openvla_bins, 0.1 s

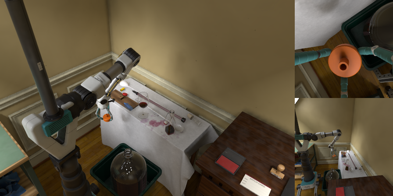R -316 151 1816, 6 66 75, -21 74 -64, 62, tips 0 -36 198, 34 20 199, -33 20 199. Base. Camera 1992, 2 -77 -64

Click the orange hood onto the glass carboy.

141 142 119 127 131 131 70 128 128 128 128 128 128 128 128 128 128 128 128
